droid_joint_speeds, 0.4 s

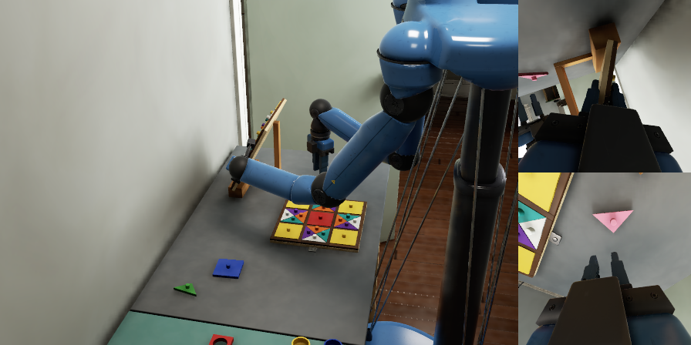R joints 24 -6 117 0 -112 -70, 364 -340 864, 0 0 -100, 72 -69 0, 25. L joints -26 27 63 52 -54 82, 601 -191 914, 25 -83 -50, 88 -2 47, 22. Torso joints 706. Base. Camera 60 1460 1858, 25 -84 -48, -97 -26 -4

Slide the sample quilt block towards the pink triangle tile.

[0.00, 0.00, 0.00, 0.00, 0.00, 0.00, 0.73, 0.00, 0.00, -0.01, 0.00, 0.00, -0.01, 0.36, 0.000, 0.000, 0.000, 0.000]
